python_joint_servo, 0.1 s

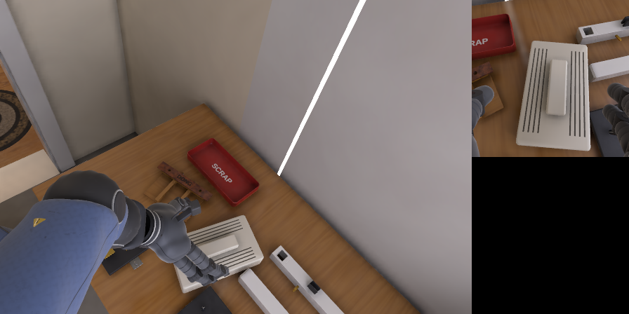R joints 122 49 -125 127 -55 -22 -115, 764 -236 110, 58 8 -81, 13 -99 -1, 143, tips 0 -84 177, 15 82 178, -15 82 178. Torso joints 459. Base. Camera 655 -484 784, 29 52 -80, 94 -29 15
arm.servo_j([2.126, 0.857, -2.176, 2.222, -0.964, -0.392, -2.014])
arm.gripper.move(0.143)
arm.move_thumb(0.000, -0.084, 0.177)
arm.move_index(0.015, 0.082, 0.178)
arm.move_middle(-0.015, 0.082, 0.178)
torso.move(0.459)
base.move(0.000, 0.000, 0.000)

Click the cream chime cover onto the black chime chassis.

arm.servo_j([2.111, 0.875, -2.180, 2.226, -0.941, -0.471, -2.022])
arm.gripper.move(0.141)
arm.move_thumb(0.000, -0.082, 0.178)
arm.move_index(0.015, 0.080, 0.179)
arm.move_middle(-0.015, 0.081, 0.179)
